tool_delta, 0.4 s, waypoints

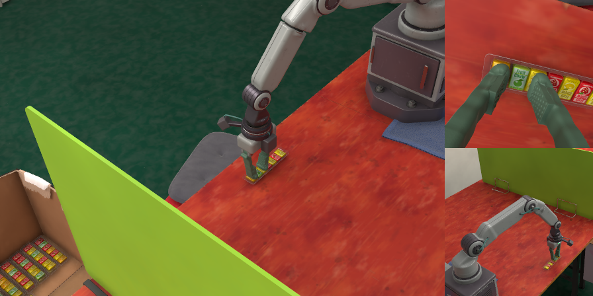R 30 1016 984, 0 100 1, 68 0 74, 21. Camera 1041, -4 69 72, 100 5 0

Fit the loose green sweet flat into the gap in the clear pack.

R500500465519505499539
